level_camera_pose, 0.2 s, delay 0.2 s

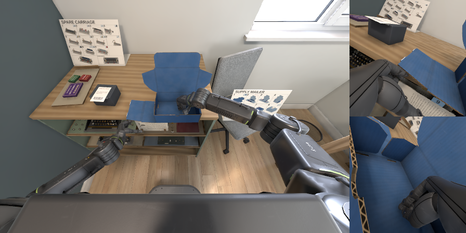R 33 526 431, -6 100 8, -62 -10 78, 0, tips 11 35 100, 19 39 105, 2 39 104, -11 42 102, -23 44 92. L -208 532 318, 62 54 56, 69 -5 -72, 80, tips 12 8 104, 17 -84 106, 4 -86 105, -11 -87 102, -24 -86 87. Base. Head 0 54. Camera 1339, 0 81 58, 100 0 0
R508631358494600508438490578000t500500500i500500500m500500500r500500500l500500500 L448633330562554556569495428080t500500500i500500500m500500500r500500500l500500500 B500500500 E500500

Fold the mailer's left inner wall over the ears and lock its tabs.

R508633358495600508438491578000t499501500i501503501m498504503 L454626330556548567563527428081t500501500i501495498m500499500r500499500l500499499 E500499
